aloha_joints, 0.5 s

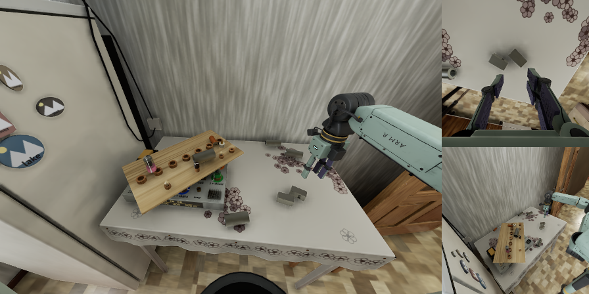R joints 72 111 -81 100 -68 94 -1, 687 -155 169, 0 0 -100, 52 -85 0, 46. Torso joints 572. Base. Head 20 38. Camera 237 30 564, 74 27 -62, 34 -94 0
[1.261, 1.935, -1.418, 1.748, -1.184, 1.646, -0.017, 0.38, 0.572, 0.000, 0.000, 0.000, 0.350, 0.663]

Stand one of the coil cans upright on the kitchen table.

[1.260, 1.913, -1.428, 1.737, -1.212, 1.641, 0.348, 0.38, 0.571, 0.000, 0.000, 0.000, 0.351, 0.663]
